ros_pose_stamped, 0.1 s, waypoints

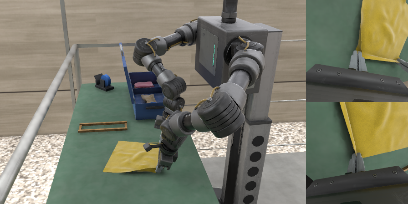R 352 75 24, 24 -1 -97, 94 -25 24, 2. L 407 267 24, 21 -33 -92, -24 -93 28, 2. Base. Camera 615 1271 786, -16 -90 -41, -98 18 0
right_pose: {position: {x: 0.3524, y: 0.0747, z: 0.0244}, orientation: {x: 0.784, y: 0.608, z: 0.094, w: 0.080}}
right_gripper: {position: 0.0018}
left_pose: {position: {x: 0.4066, y: 0.2673, z: 0.0242}, orientation: {x: 0.975, y: -0.104, z: 0.124, w: 0.155}}
left_gripper: {position: 0.0016}
base: {forward: 0.0000, left: 0.0000, turn_left: 0.000}

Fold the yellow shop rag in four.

right_pose: {position: {x: 0.3517, y: 0.0731, z: 0.0243}, orientation: {x: 0.782, y: 0.610, z: 0.093, w: 0.084}}
right_gripper: {position: 0.0168}
left_pose: {position: {x: 0.4084, y: 0.2681, z: 0.0245}, orientation: {x: 0.975, y: -0.103, z: 0.125, w: 0.153}}
left_gripper: {position: 0.0156}
base: {forward: 0.0006, left: 0.0000, turn_left: 0.000}
